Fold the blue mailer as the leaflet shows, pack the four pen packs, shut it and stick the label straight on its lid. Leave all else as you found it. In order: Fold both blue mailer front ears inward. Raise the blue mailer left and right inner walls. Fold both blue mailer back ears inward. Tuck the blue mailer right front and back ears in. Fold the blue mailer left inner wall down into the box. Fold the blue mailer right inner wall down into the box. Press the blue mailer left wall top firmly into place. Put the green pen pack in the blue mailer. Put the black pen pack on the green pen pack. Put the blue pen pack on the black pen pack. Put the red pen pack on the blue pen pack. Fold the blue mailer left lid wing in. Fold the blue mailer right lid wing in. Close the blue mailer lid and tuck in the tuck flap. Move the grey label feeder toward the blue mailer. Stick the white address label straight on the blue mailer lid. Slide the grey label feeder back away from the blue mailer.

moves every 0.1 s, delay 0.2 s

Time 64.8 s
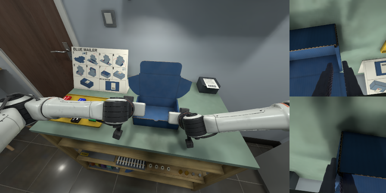C542 R545621344510569571401500513009e602539278 L492598342511574567401502514023e412560305 E510542

L554498505478503497500e549496512
L553501506479503496500e548496508
L552505507480503496500
L548509509481503497500
L544513510482503497500
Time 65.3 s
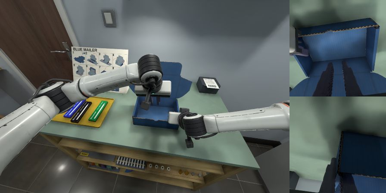C542 R545621344510569571401500513009e602539278 L519597344516593534402511516000e440557311 E510542

L544516511488502498500
L546518512
R501505501 L533518509501500499500
R501506501 L513518506
R501508501 L501519504
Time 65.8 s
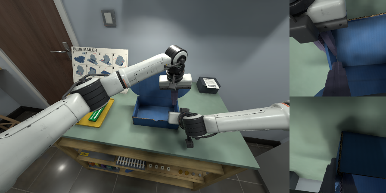C542 R545621344509569571401500513009e602539278 L544606349519598511403517516000e466552307 E510542

R501511501 L499521503
R501513501 L499527502
R501514501499501500506 L499530502
R501514501 L499532502
hold
